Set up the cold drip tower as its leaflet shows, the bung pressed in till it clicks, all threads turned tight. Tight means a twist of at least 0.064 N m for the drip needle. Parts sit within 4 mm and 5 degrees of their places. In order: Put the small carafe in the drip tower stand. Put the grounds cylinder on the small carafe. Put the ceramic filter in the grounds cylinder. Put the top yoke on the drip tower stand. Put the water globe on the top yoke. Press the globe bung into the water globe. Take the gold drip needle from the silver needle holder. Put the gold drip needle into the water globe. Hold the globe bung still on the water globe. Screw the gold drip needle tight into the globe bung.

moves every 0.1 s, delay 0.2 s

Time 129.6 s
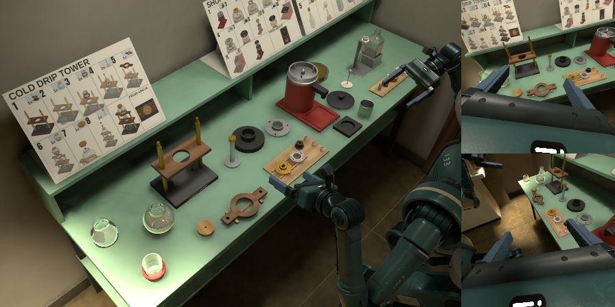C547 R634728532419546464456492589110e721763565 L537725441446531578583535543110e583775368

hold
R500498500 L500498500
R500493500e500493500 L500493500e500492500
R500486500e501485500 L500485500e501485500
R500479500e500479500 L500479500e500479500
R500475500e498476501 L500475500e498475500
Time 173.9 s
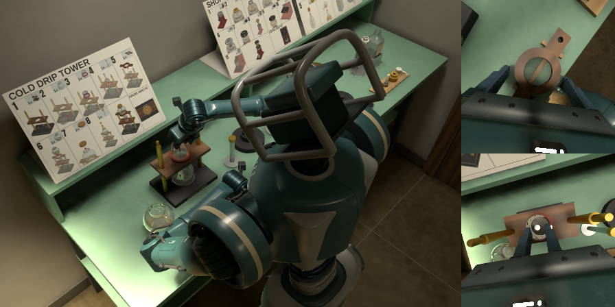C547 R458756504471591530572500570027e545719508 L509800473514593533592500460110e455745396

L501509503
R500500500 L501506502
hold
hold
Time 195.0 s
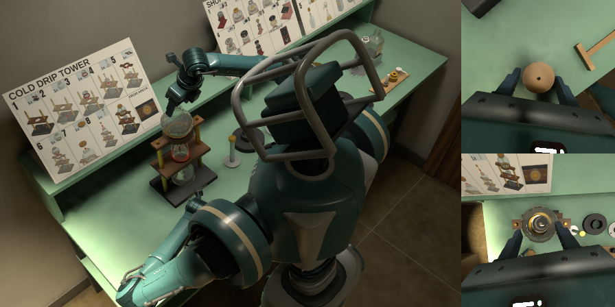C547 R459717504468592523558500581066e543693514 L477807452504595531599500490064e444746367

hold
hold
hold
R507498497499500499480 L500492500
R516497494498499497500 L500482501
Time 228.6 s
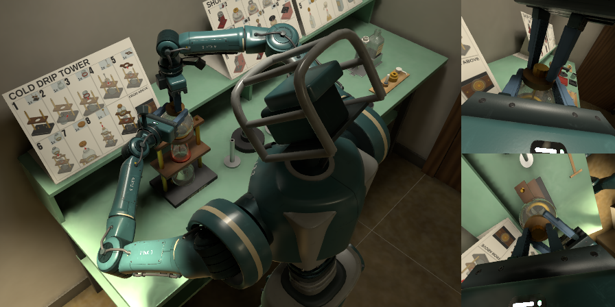C547 R458716505499600500548500412032e533661503 L457720507543509590590500457056e433730384

R500501500500447500500e500503501
R500501500500447500500
R500500500500446500500
R500500500500446500500
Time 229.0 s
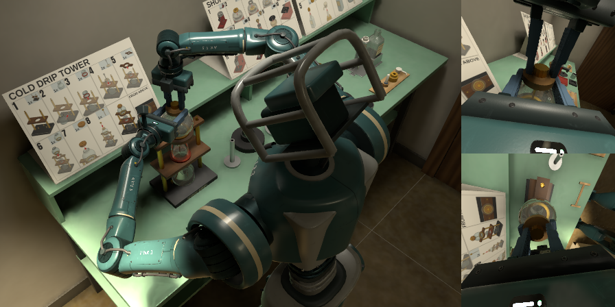C547 R458716505500600500596500471032e533663504 L457720507543509590590500457056e433730384

R500500500500446500500
R500500500500447500500
R500499500500447500500
R500500500500447500500
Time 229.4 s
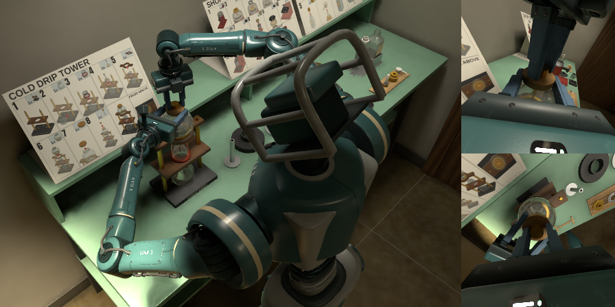C547 R458716504500600500586500551032e533665504 L457720507543509590590500457056e433730384

R500501500500446501500
R500500500499446501500
R500500500500446500500
R500500500500447500500
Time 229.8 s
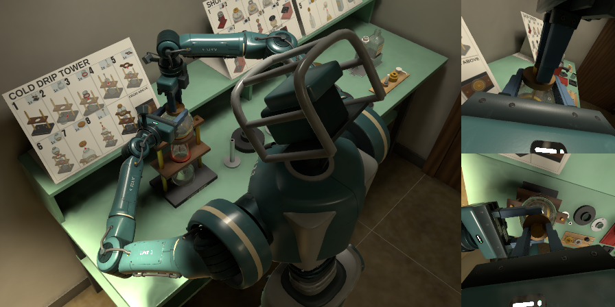C547 R458716504499600500522500598032e533667505 L457720507543509590590500457056e433730384

R500500499500447500500
R500500500500446500500e500500500
R500500500500446500500
R499500500500447500500
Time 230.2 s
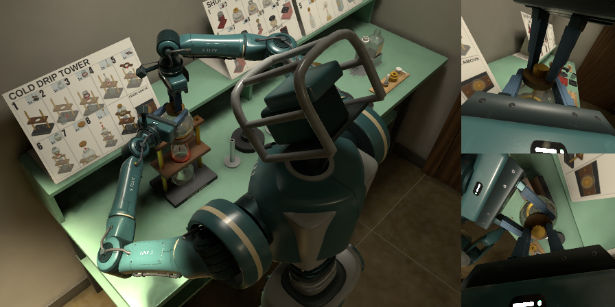C547 R458716504500600500444500583032e533669506 L457720507543509590590500457056e433730384

R500500500500446500500
R500500500500446500500
R500500500500447501500
R500500500500447500500
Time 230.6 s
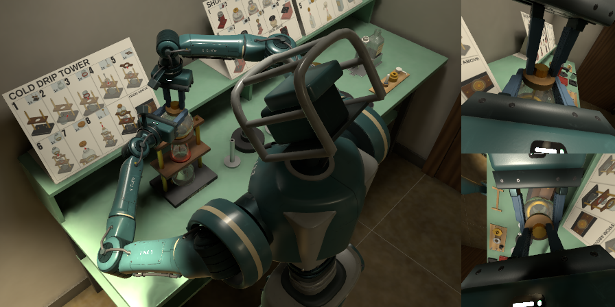C547 R458716505500600500401500515032e532670506 L457720507543509590590500457056e433730384

R500500500500446500500
R500500500500446500500
R500500500500452500500
R500500500500472500500
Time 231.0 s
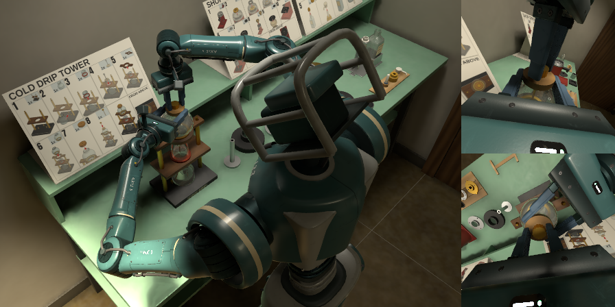C547 R458716504499600500421500438032e532672506 L457720507543509590590500457056e433730384

R500500500500491500500
hold
R500500500500500500488
hold
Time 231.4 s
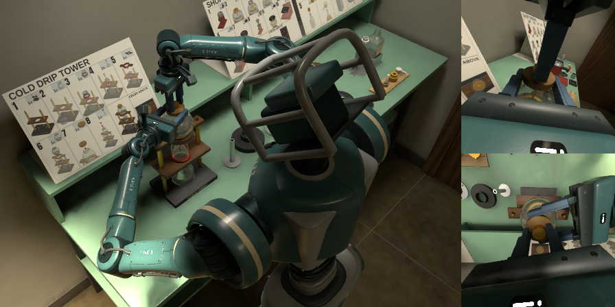C547 R458716505500600500448500415032e532673506 L457720507543509590590500457056e433730384

hold
hold
R500500501500506500500
R500500501500526500500
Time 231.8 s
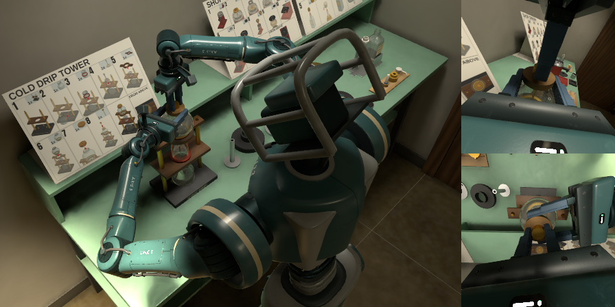C547 R458716504499600500448500415025e532673506 L457720507543509590590500457056e433730384

R500500501500545500500
R500501501500552499500
R501501501500554499500e501494499
R501501501500555500500
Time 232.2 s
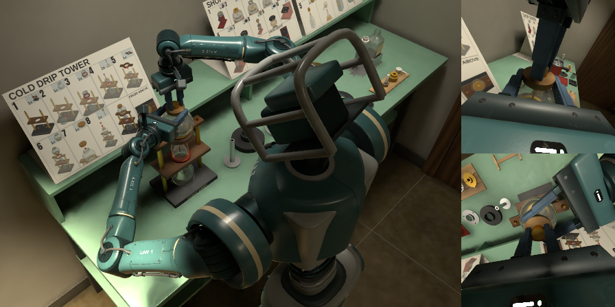C547 R458716504499600499415499447025e532672506 L457720507543509590590500457056e433730384

R501501502500554499500
R502501502500554499500
R502501501500555499500
R502501501500555499500
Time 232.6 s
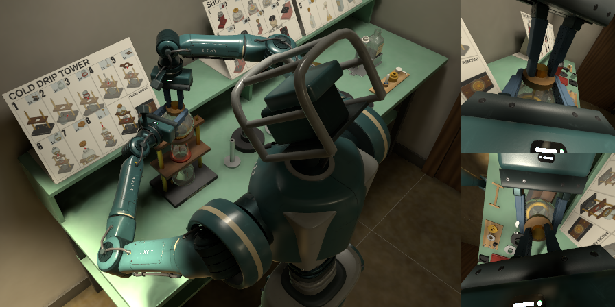C547 R457716504499600499403499525025e532670506 L457720507543509590590500457056e433730384

R502501501500554499500
R502501501500554499500
R502501501500554498500
R502501501500555498500
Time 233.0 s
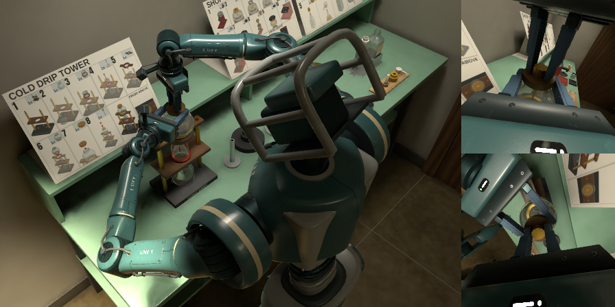C547 R457716504498600500452499588025e533669506 L457720507543509590590501456056e433730384

R502501500500555499500
R502501500500554499500e501493498
R502501500499554499500
R502501499499554499500
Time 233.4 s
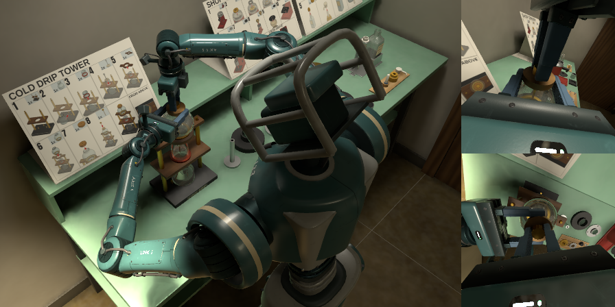C547 R457716505499600500532500595025e533668505 L458720507543509590590501456056e434730384

R502501499499554499500
R502501499500554499500
R501501499500555499500
R501501499499554499500
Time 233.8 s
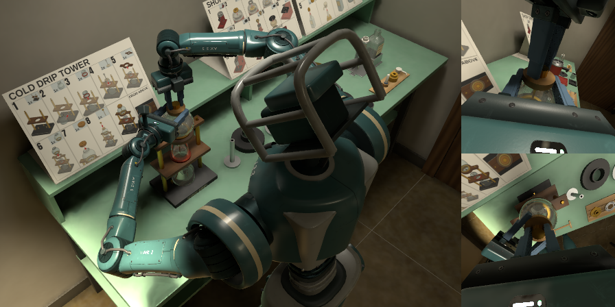C547 R458716505499600500591501542025e533665505 L457720507543508590590501456056e434730384

R501501499499554500500
R501501499500554499500
R501501499500554499500
R500501499500553500500
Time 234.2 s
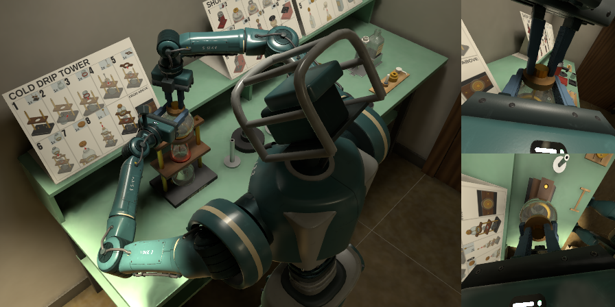C547 R458716505499600500592501461025e533664504 L457720507544509590590501456056e433730384

R500500500500549500500e500492496
R500500500499530500500
R500500500500510500500
R500500500500502500500
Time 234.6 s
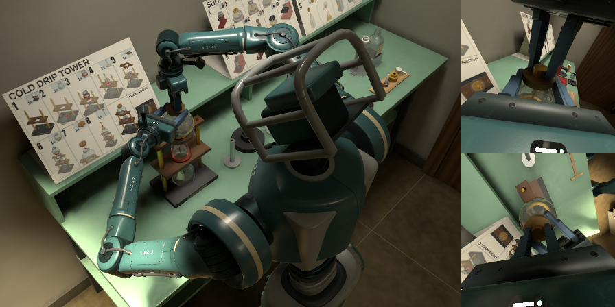C547 R458716505500600500543500410026e533661503 L457720507544509589590500456056e433730384

hold
R500500500500500500511
hold
hold
hold
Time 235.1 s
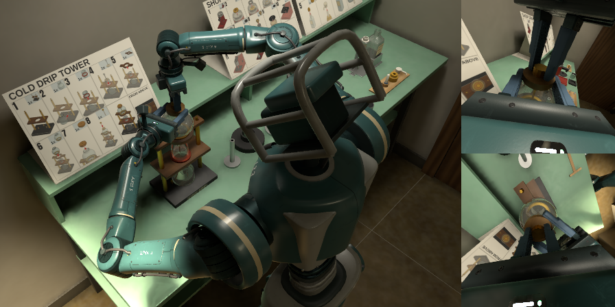C547 R458716505499600500540500409026e533660503 L457720507544509590590500456056e433730384

hold
hold
R500500500500500500514 L500500500500500500519
hold
hold
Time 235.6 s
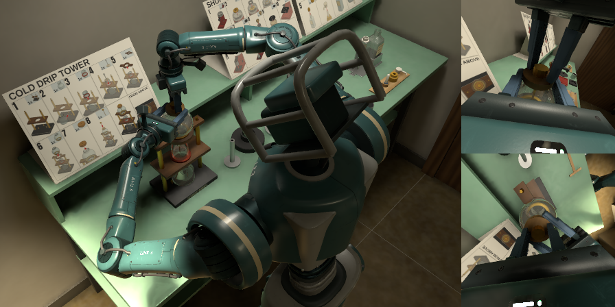C547 R458716505499600500540500408037e533660503 L457720507543509590590500457056e433730384

hold
R500498500500500500540 L500500498500500500515
R500491500 L497499493
R501483499 L493497486
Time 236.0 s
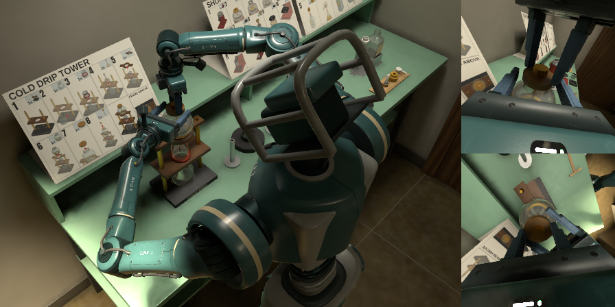C547 R458716505500600500540500408054e533660503 L457720507543509590590500457079e433730384

R507480497 L488495476
R516480495 L485493468
R531485491 L483491464
R543489487 L483492464
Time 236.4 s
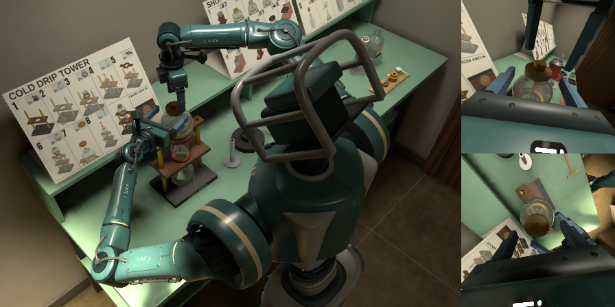C547 R460709504499600500540500408090e534658502 L453719498543509590590500457090e431730377

R547492485 L484493466
R544495485 L486493471
R535497488 L489495478
R525498492 L493497485
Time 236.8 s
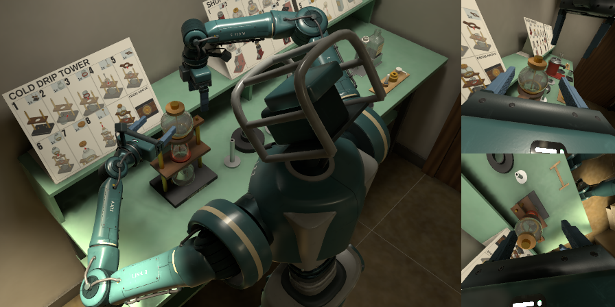C547 R478705498499600501540501408090e551652508 L446715483543509590590501457090e429728362

R517499495 L495498491
R510499497 L497499495
L498500497
L499500499
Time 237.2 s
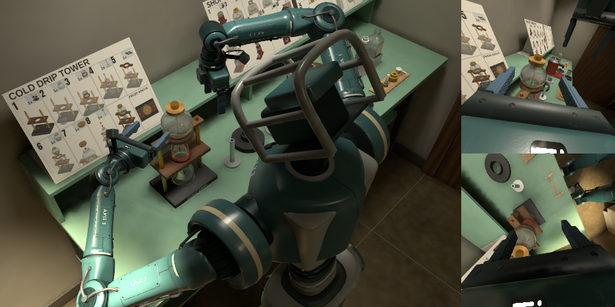C547 R488704495499600500540501408090e562650511 L443714477543509590590501457090e429727355

hold
hold
hold
hold
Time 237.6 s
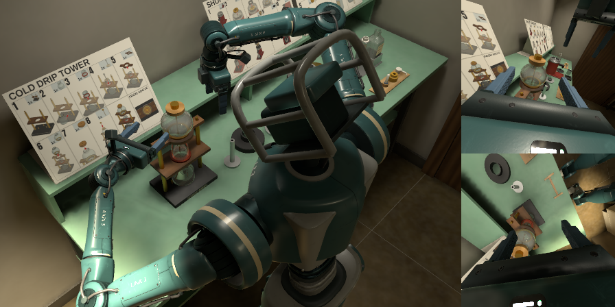C547 R489704495499600500540501408090e562650511 L442714476543509590590500457090e429727355

hold
hold
hold
hold
